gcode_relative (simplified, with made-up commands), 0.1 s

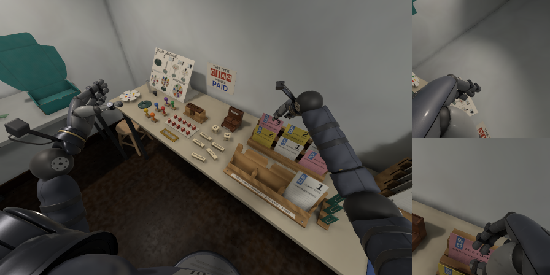R 732 -131 234, 17 34 -92, 92 -39 2, 13, tips 15 33 124, 23 61 125, 7 61 125, -10 40 66, -22 39 59. L 431 405 438, 84 -53 16, -51 -85 -13, 96, tips 15 12 123, 21 -106 124, 4 -106 125, -13 -107 122, -28 -104 102. Camera 127 22 682, 65 19 -74, 28 -96 0

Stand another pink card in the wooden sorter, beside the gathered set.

T1 G91 G1 X12.0 Y-1.2 Z-3.6 A0.0 B0.0 C0.0 S13.6
